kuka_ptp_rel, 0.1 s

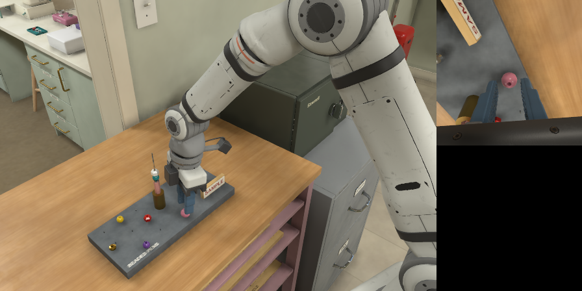R joints -23 29 111 8 38 109, 515 216 65, 0 9 -100, -100 3 0, 28. Torso joints 488. Camera -66 443 688, 71 -38 -60, -49 -87 -2

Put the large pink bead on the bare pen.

PTP_REL {A1 -0.02, A2 0.47, A3 0.20, A4 0.14, A5 -0.69, A6 -0.15}
